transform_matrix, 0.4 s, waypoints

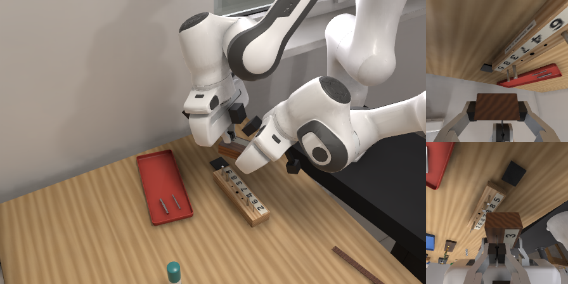R 445 -404 949, -12 29 -95, -92 -39 0, 2. L 417 -362 917, 23 -54 -81, 92 39 0, 50. Camera 913 140 1554, -46 -60 -66, -79 61 0
right matrix: 0.369 -0.921 -0.121 0.445 -0.873 -0.389 0.294 -0.404 -0.318 -0.003 -0.948 0.949; gripper: 0.002
left matrix: -0.317 0.920 0.232 0.417 0.744 0.393 -0.541 -0.362 -0.588 0.001 -0.809 0.917; gripper: 0.050

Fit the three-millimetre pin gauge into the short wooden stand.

right matrix: 0.369 -0.921 -0.121 0.445 -0.873 -0.389 0.294 -0.404 -0.317 -0.003 -0.948 0.941; gripper: 0.000
left matrix: -0.317 0.920 0.232 0.417 0.744 0.393 -0.541 -0.362 -0.589 0.001 -0.808 0.918; gripper: 0.040
